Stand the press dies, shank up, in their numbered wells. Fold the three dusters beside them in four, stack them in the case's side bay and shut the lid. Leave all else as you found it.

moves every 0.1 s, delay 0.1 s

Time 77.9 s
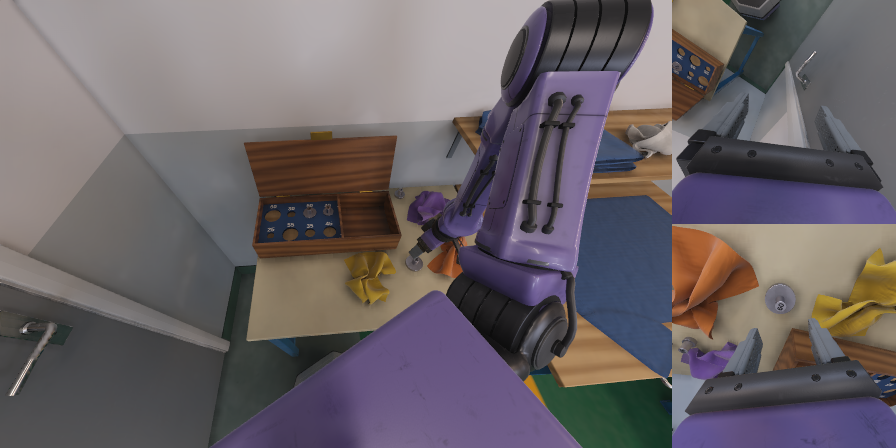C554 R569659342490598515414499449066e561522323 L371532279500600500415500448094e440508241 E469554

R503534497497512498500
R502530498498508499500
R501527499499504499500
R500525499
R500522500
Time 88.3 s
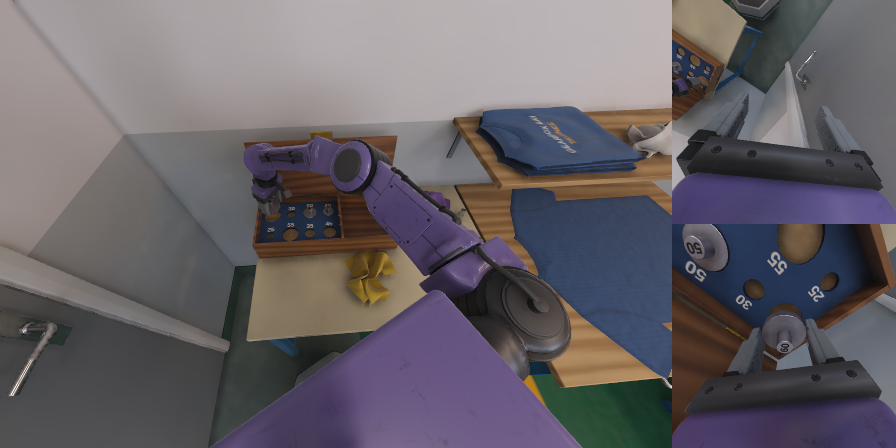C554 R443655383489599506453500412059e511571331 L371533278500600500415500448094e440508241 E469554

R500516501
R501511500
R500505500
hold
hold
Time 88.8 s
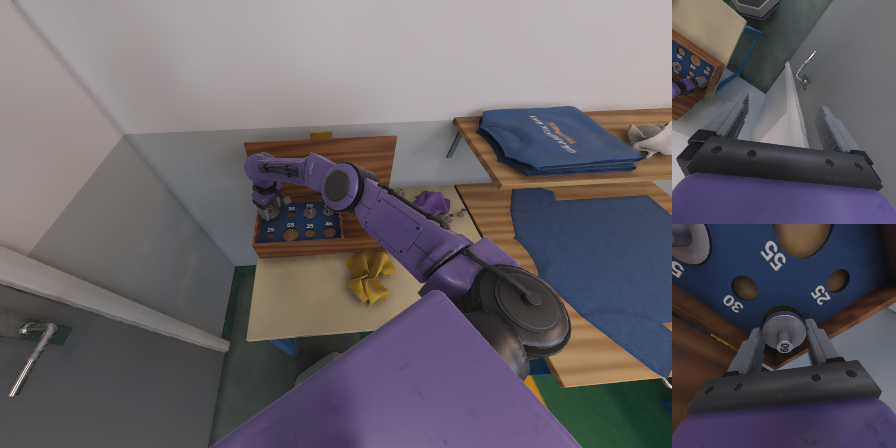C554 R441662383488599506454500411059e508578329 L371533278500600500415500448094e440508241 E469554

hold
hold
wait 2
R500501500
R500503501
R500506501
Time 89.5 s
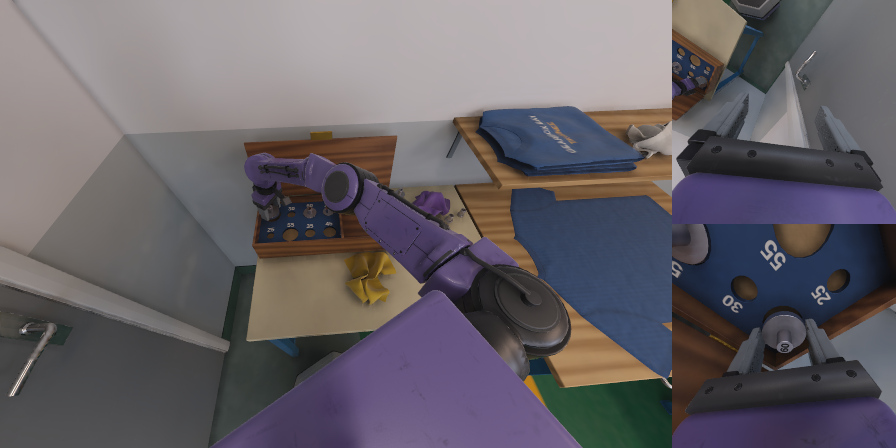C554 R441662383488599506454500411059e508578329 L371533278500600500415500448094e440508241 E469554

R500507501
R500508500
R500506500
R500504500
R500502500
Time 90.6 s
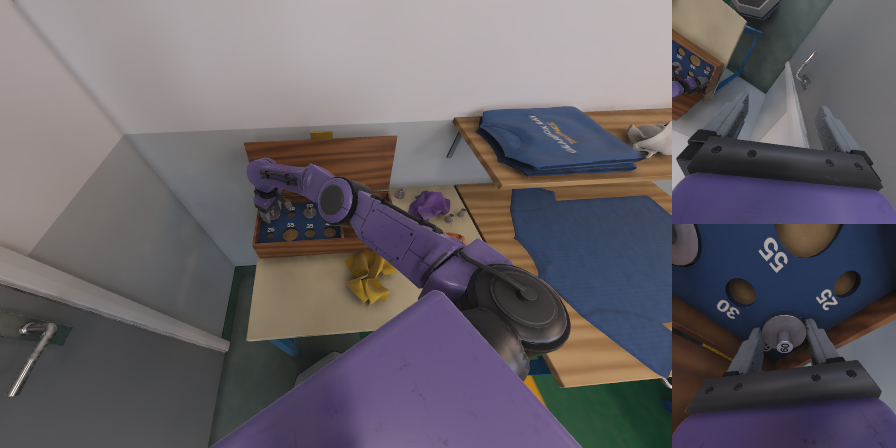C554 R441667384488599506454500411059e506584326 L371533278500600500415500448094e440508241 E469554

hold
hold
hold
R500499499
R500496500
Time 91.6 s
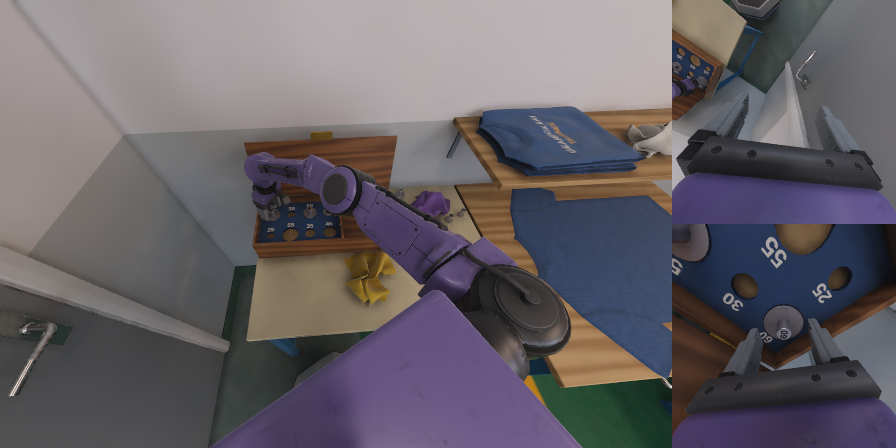C554 R441662384488599507454500411065e508578329 L371533278500600500415500448094e440508241 E469554

hold
hold
hold
R505497497
R512492493e517476512
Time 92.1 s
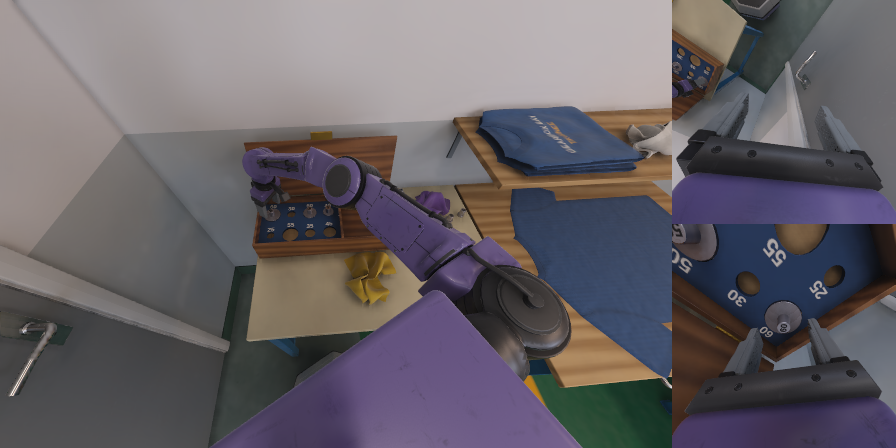C554 R441658384488599506454500411065e509575330 L371533278500600500415500448094e440508241 E469554

R524486487e531458517
R534482481500501500500e539449516
R546483479499505499500e544449513
R555488480498509499500e544453508
R561494483497513499500e543460504
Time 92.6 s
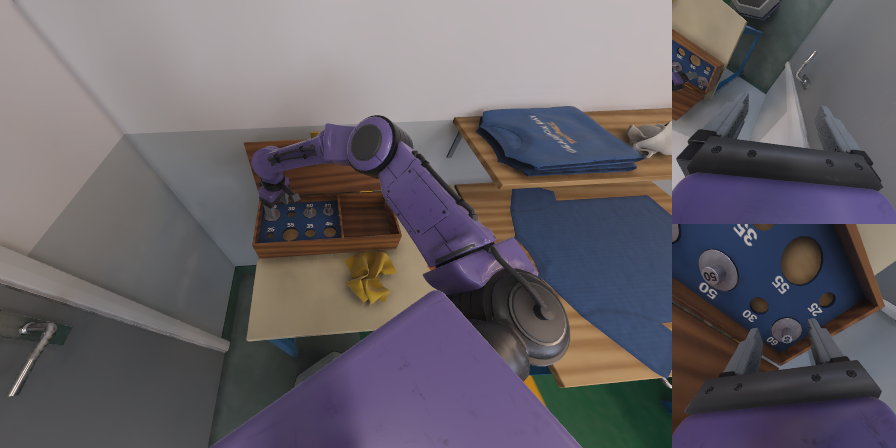C554 R452652378488599507453501412065e522557336 L371533279500600500415500448094e440507241 E469554

R564498485497516499503e541465500
R565500486497517498500e540470498
R565500487498518498500e538473496
R566500487498518498500
R566500487498518498500
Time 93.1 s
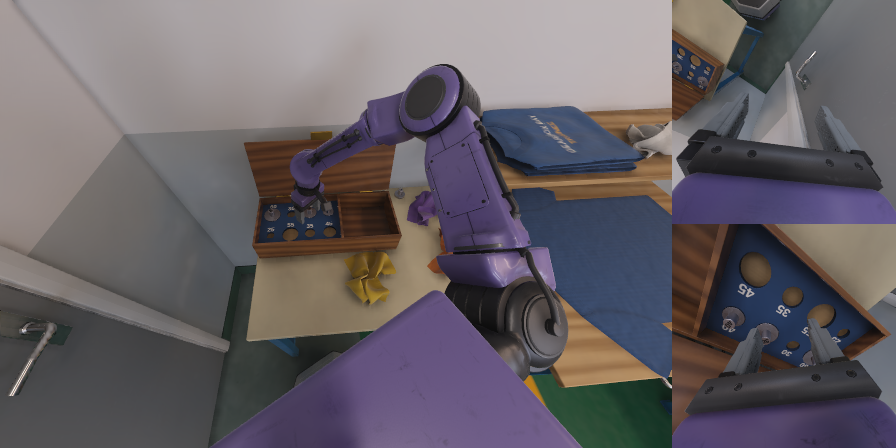C554 R480651371491599506433499425065e541541336 L371533278500600500414500448094e440508241 E469554

R566500487497518498500
R566500487497517498500
R566501487497517498500
R565501487498518498500e535486486
R565501487498518498500
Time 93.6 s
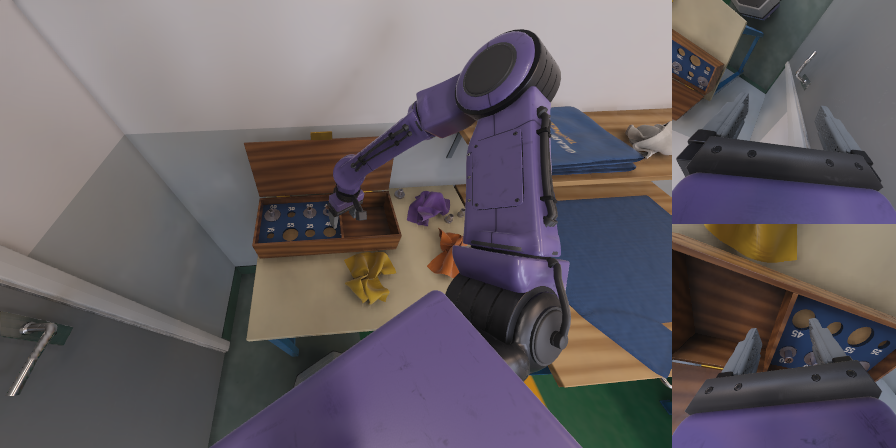C554 R510651365494600505416498446068e557532331 L371533278500600500415500448094e440508241 E469554

R566500487498518498500
R566500488498518498500
R566500488498518498503
R565501486497518497500
R565502484497517497500e528494480
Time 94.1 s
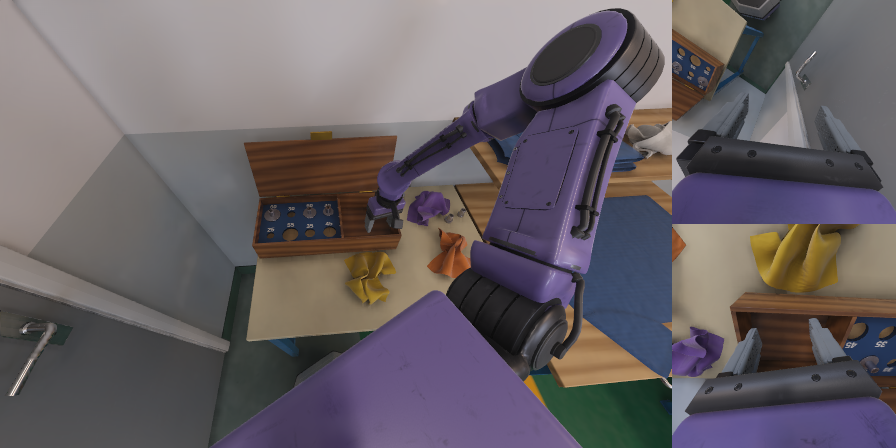C554 R539651359497600503404498471071e572526323 L371533278500600500415500448094e440508241 E469554

R564503481498517497500e524494480
R563504477498517498500e514491482
R560506474499516498500e503489486
R558507472499514499500e499490490
R554508469500512499500e501493492
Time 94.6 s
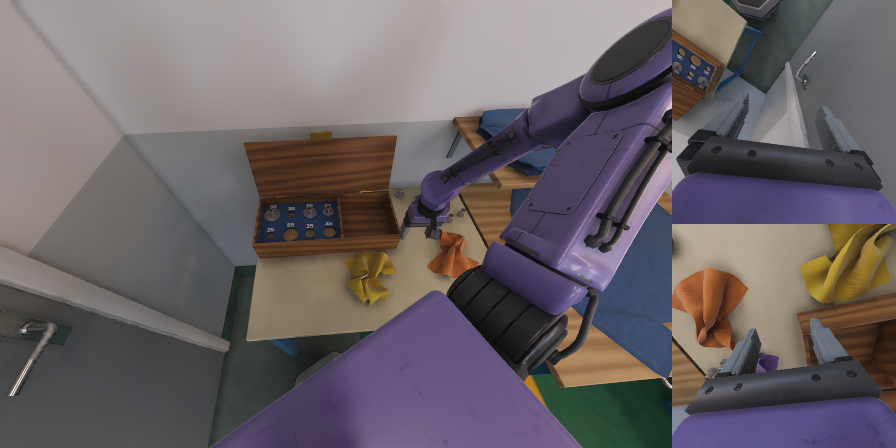C554 R566652349499600500400499497071e582522314 L371532279500600500415500448094e440508241 E469554

R552509467500512499500e506497492
R551510464500512499500e513501490
R550511463500512499500e519504488
R549511462500511499500e519505489
R548512462500511499500e515507494
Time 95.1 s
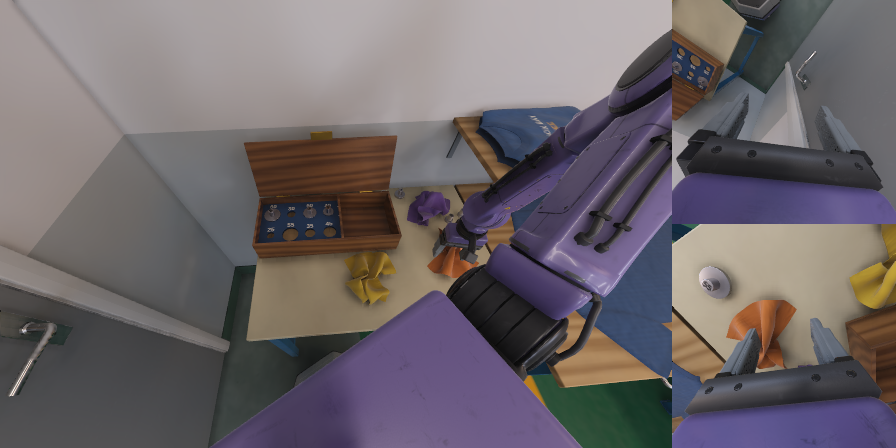C554 R588656336499600500401499515071e587521309 L371533278500600500415500448094e440508241 E469554

R546512463500511499500e512509499
R544513465500511499500e512512501
R535518471499508499500e515517504
R526525479499505500500e518524506
R514531487500503500500e520528507
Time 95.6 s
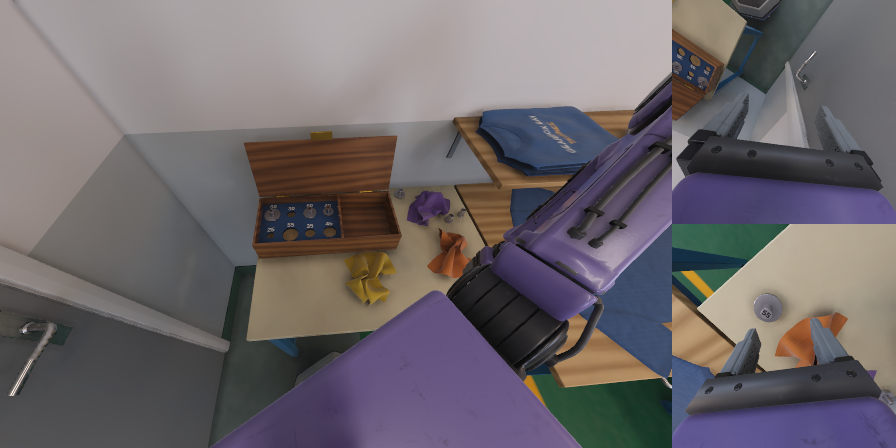C554 R610663318500600500406500533071e594526308 L371533278500600500415500448094e440508241 E469554

R507533492e519530507
R502532495e517528505
R501528496e515526503
R500522498
R500515499
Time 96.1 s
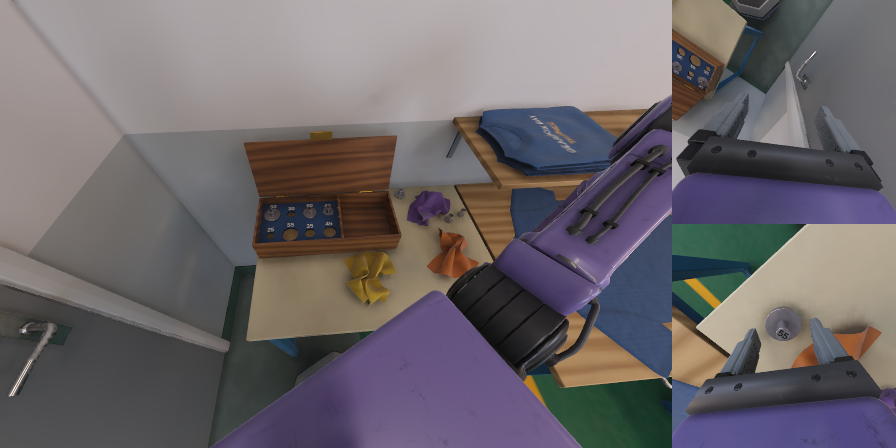C554 R614676314500600500407500536071e602539310 L371532278500600500415500448094e440508241 E469554

R500508499
R500503500
hold
hold
hold
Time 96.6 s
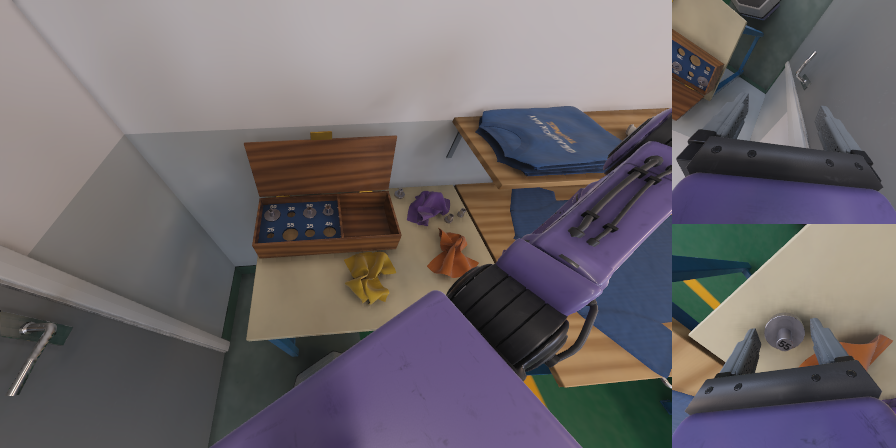C554 R614681313500600500407500536071e605543310 L371533278500600500415500448094e440508241 E469554

R500500501500499500500
R500501501500499500460
R500501501500499500460
R500501500500500500460
R500501500500500500490
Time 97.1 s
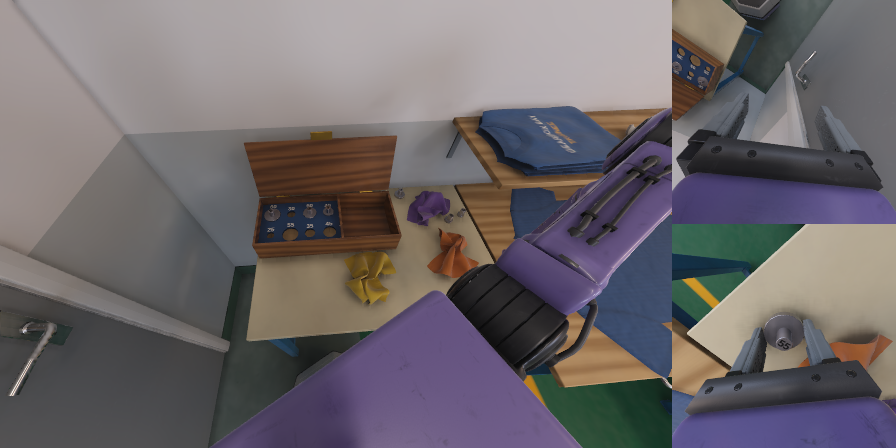C554 R614681314500600500406500535053e605543310 L371533279500600500415500448094e440508241 E469554

R500501500500500500490
R500501500500500500490
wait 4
R500497501
R499493502
R499487504
R498482505
R499479506
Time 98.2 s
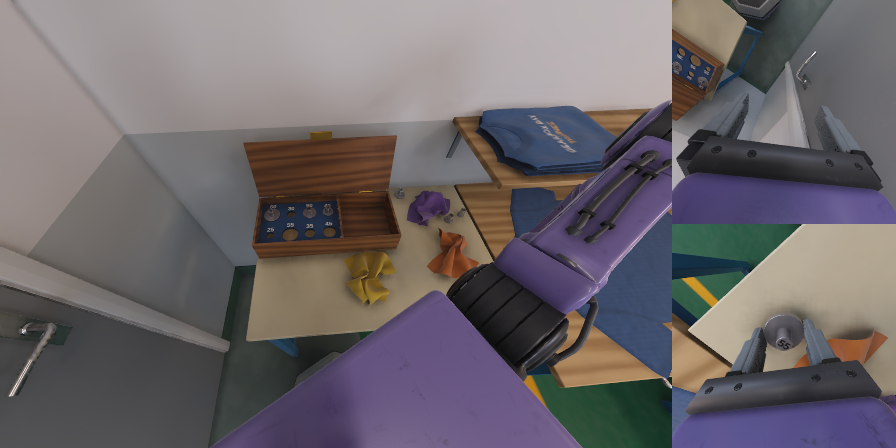C554 R614679314500600500406500535053e603541311 L371532278500600500415500448094e440508241 E469554

R498480505
R499484503e484488508
R499489502
R500494501
hold
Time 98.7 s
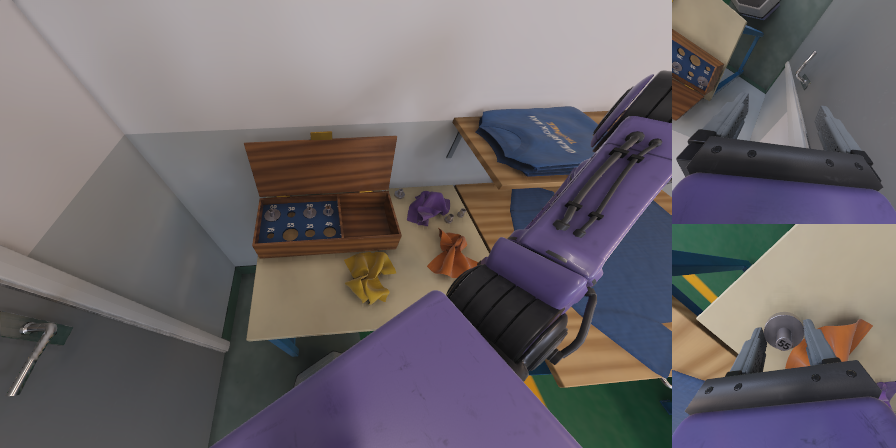C554 R613672316500600500406500535053e596535314 L371533278500600500414500448094e440508241 E469554

hold
hold
R499494501
R499488503
R498480506
R498476507
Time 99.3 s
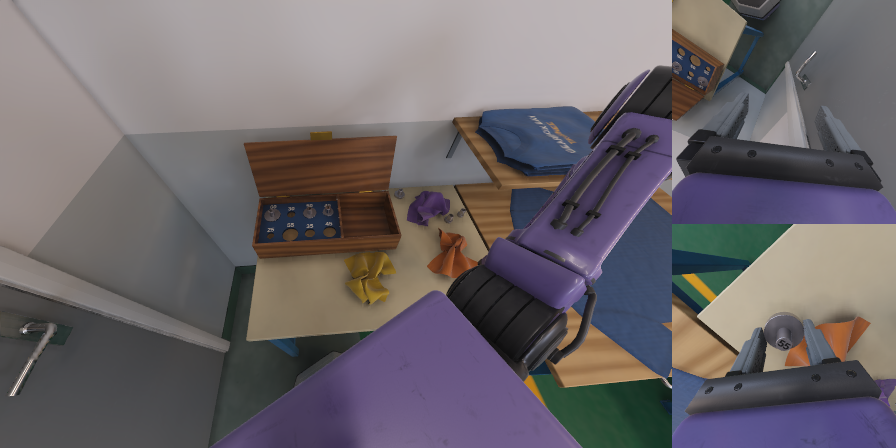C554 R613670317500600500406500535053e593533315 L371533278500600500415500448094e440508241 E469554

R498479505
R498485504
R499492502
hold
hold
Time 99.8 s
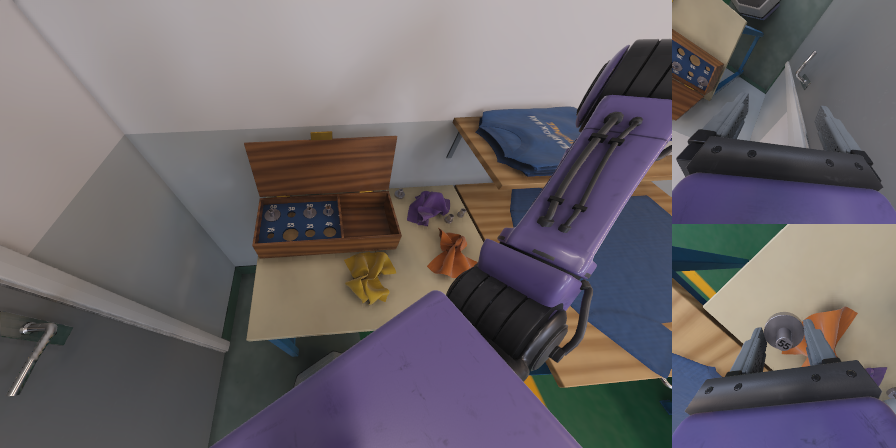C554 R613662319500600500406500535053e586528317 L371533278500600500415500448094e440508241 E469554

hold
hold
R499493501
R499487503
R499480505
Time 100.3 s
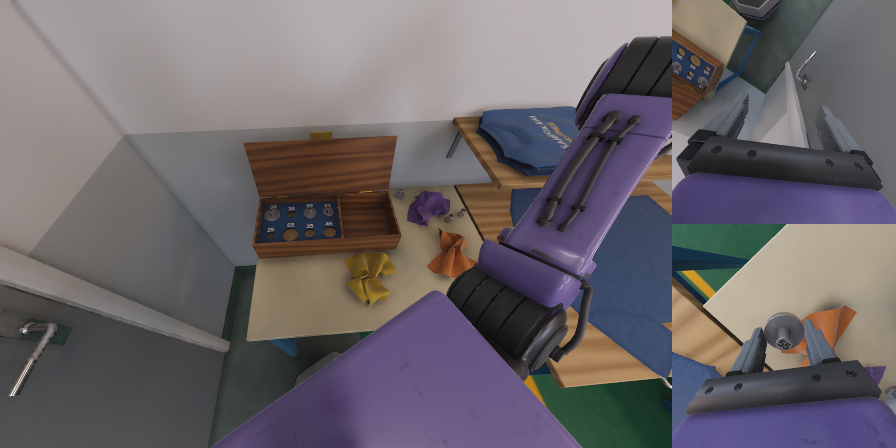C554 R612661320500600500406500535053e585528317 L371533278500600500415500448094e440508241 E469554

R498477507
R498479506
R499485505
R500492502
hold
